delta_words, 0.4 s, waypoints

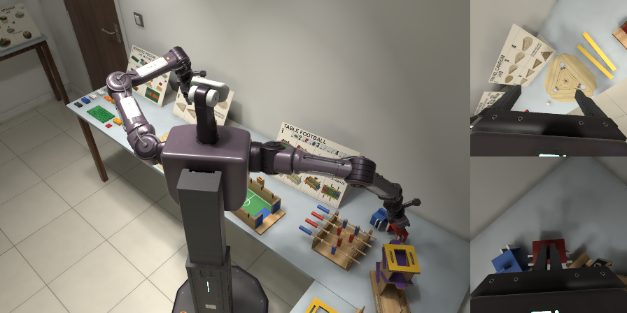R 700 1353 1000, 43 90 8, 19 0 -98, 5. L -242 1015 1579, 7 91 42, -7 42 -90, 110. Base. Camera 1446, -1 68 74, 100 2 0

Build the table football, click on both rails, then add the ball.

R left 17 up 84 away 9 ccw 12 close 5 L left 1 near 1 B500500500
